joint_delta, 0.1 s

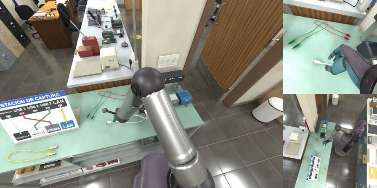R joints -43 51 11 108 44 -19 5, 380 424 920, -19 39 -90, 98 10 -16, 13, tips 15 27 125, 15 66 125, 7 44 74, -10 40 66, -22 39 60. Torso joints 804. Base. Camera 18 168 1684, 63 10 -77, 16 -99 0

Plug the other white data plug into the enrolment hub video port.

R492543533487418396505501t501500500i500500500m500500500r500500500l500500500 B500500500
